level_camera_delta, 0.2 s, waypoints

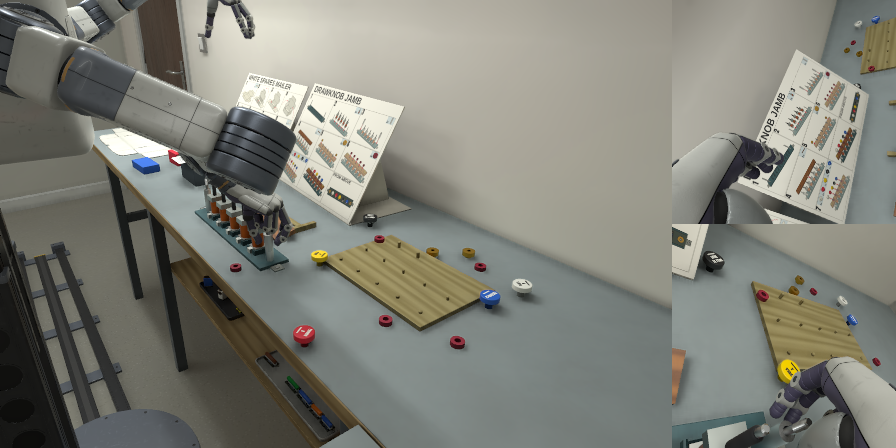R -145 449 905, 4 100 -1, 100 -4 -7, 26, tips 15 26 124, 24 67 125, 6 68 125, -10 41 60, -21 39 54. L -299 76 1420, 0 100 0, -97 0 24, 96, tips 15 12 123, 21 -106 124, 4 -106 125, -13 -107 122, -28 -104 102. Base. Camera 509, 0 42 91, 100 1 0

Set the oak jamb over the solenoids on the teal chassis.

R500494500500500500512t500489500i500511500m500511500r500499504l500500502 L500500500 B500500500
